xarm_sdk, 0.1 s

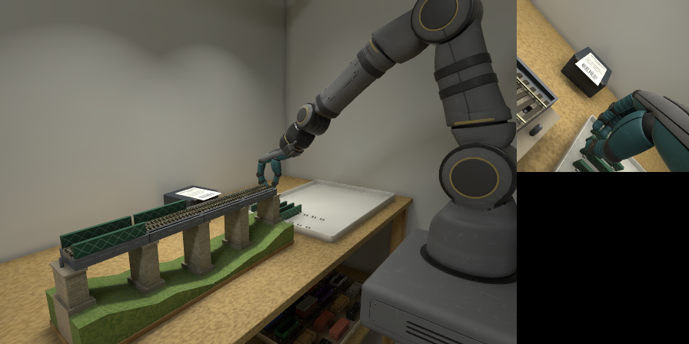R 517 -8 956, 9 0 -100, 100 2 9, 14, tips 13 26 105, 18 53 105, 4 53 105. Base. Camera 6 622 1181, 64 -74 -23, -76 -65 -1
arm.set_servo_cartesian([517.3, -8.3, 956.3, 175.0, -0.1, 91.3])
arm.set_gripper_position(145)
arm.move_thumb(12.9, 26.3, 104.8)
arm.move_index(18.1, 52.5, 105.4)
arm.move_middle(3.6, 52.7, 105.4)
base.move(0.0, 0.0, 0.0)

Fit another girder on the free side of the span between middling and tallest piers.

arm.set_servo_cartesian([507.4, -54.5, 928.1, 174.9, -0.1, 90.8])
arm.move_thumb(13.1, 26.7, 104.7)
arm.move_middle(3.6, 52.8, 105.3)
base.move(-0.2, 0.1, 0.0)
